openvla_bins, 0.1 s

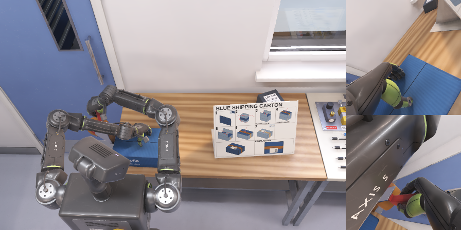R -362 -1 1583, 9 41 91, -99 -3 11, 17, tips 15 31 124, 21 63 125, 4 63 125, -13 59 122, -28 60 109. L -147 127 1686, 8 61 79, -47 72 -52, 60, tips 14 -8 124, 21 -83 125, 4 -82 125, -13 -85 122, -28 -87 109. Base. Camera 2331, -7 -61 -79

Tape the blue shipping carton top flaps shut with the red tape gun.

136 127 128 127 133 124 5 128 128 128 128 128 128 128 128 128 128 128 128 128 128 128 128 128 128 128 128 128 156 128 128 128 128 128 128 128 128 128 128 128 128 128 128 128 128 128 128
